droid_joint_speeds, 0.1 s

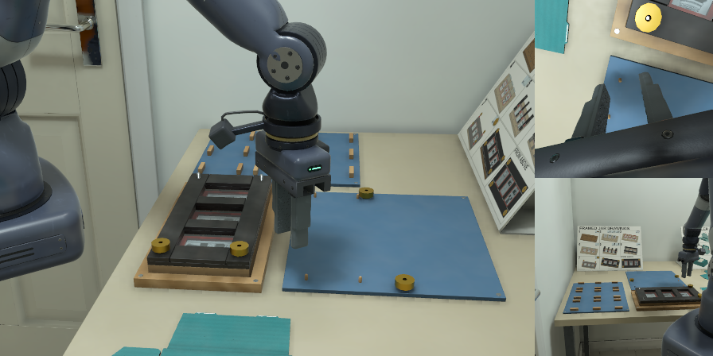R joints 45 39 92 0 49 139, 369 -309 72, -1 1 -100, 7 100 1, 35. Torso joints 492. Base. Camera -37 -962 480, 46 80 -40, 86 -50 -2

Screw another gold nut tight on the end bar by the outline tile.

[-0.04, 0.49, -0.91, -0.01, 0.43, -0.62, 0.68, 0.000, 0.000, 0.000, 0.00]
